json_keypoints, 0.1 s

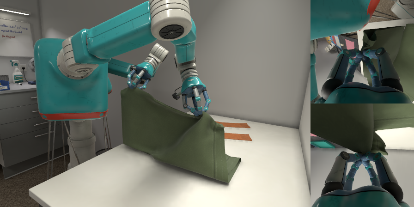R 413 -385 1014, 2 -61 -79, 93 -28 24, 2, tips 0 -9 120, 6 0 118, 0 6 119, -8 0 119. L 224 -155 1071, -63 -40 -66, -1 86 -51, 4, tips 0 10 120, 5 0 117, 0 -8 118, -8 0 119. Base. Camera 105 -941 1177, 26 94 -21, 96 -26 2
{"right": {"points": [410.8, -310.8, 1108.5, 403.0, -381.6, 1011.3, 423.1, -387.6, 1016.5], "thumb": [0.0, -8.8, 119.8], "index": [5.5, 0.0, 118.2], "middle": [0.0, 6.3, 118.6], "ring": [-8.4, 0.0, 118.9]}, "left": {"points": [299.7, -107.8, 1151.0, 223.5, -144.7, 1065.1, 223.7, -165.9, 1077.5], "thumb": [0.0, 10.1, 120.0], "index": [4.9, 0.0, 117.1], "middle": [0.0, -7.8, 118.5], "ring": [-8.2, 0.0, 119.5]}, "base": [0.0, 0.0, 0.000]}

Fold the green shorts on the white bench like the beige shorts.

{"right": {"points": [415.9, -305.5, 1102.5, 408.8, -376.6, 1005.5, 427.4, -382.2, 1010.3], "thumb": [0.0, 10.3, 105.7], "index": [-19.5, 0.0, 97.8], "middle": [0.0, -18.8, 97.7], "ring": [18.7, 0.0, 96.9]}, "left": {"points": [305.2, -101.0, 1143.2, 229.1, -139.9, 1058.4, 229.2, -157.1, 1068.6], "thumb": [0.0, -9.8, 105.7], "index": [-17.8, 0.0, 99.0], "middle": [0.0, 18.1, 98.1], "ring": [17.8, 0.0, 98.0]}}
